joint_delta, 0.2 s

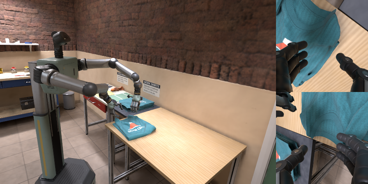R joints 79 9 -103 103 -53 -45 -66, 518 125 96, 51 34 -79, -40 -72 -56, 61, tips 0 -40 145, 23 39 147, 0 39 146, -23 39 147. L joints 98 15 -125 58 -62 28 31, 668 171 112, -3 -9 -100, 28 96 -10, 61, tips 0 40 145, 23 -39 147, 0 -39 147, -23 -39 147. Torso joints 790. Base. Camera 861 -1264 737, -12 95 -30, 99 14 4

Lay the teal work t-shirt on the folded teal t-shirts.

R566481468458463652629501t500500500i500500500m500500500r500500500 L501501500501499500500501t500500500i500500500m500500500r500500500 B500500500
